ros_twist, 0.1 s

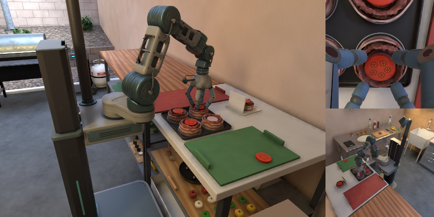R 474 -46 66, 0 0 -100, 70 72 0, 60, tips 0 -40 157, 39 0 157, 0 40 157, -39 0 157. Base. Camera -99 -903 527, 35 83 -44, 92 -39 1

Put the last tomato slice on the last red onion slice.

twist: {linear: {x: 0.005, y: -0.106, z: 0.023}, angular: {x: 0.00, y: 0.00, z: 0.00}}
gripper: {position: 0.071}
thumb: {thumb_x: 0.000, thumb_y: 0.000, thumb_z: 0.000}
index: {index_x: 0.000, index_y: 0.000, index_z: 0.000}
middle: {middle_x: 0.000, middle_y: 0.000, middle_z: 0.000}
ring: {ring_x: 0.000, ring_y: 0.000, ring_z: 0.000}
cmd_vel: {linear: {x: 0.000, y: 0.000}, angular: {z: 0.00}}
